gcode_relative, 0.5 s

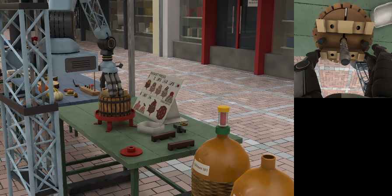R 523 408 223, 0 -1 -100, -7 -100 1, 130, tips 0 -79 177, 30 95 176, 0 74 180, -30 95 176. Camera -624 -1579 707, 57 79 -23, 81 -58 -1

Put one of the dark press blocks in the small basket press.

G91 G1 X-0.2 Y-0.9 Z14.6 A0.0 B0.0 C0.2 S136.2
M100 (thumb) 0.0 -2.3 -1.4
M100 (index) 0.0 27.0 -17.2
M100 (middle) 0.0 3.4 -1.0
M100 (ring) 0.0 25.1 -15.7
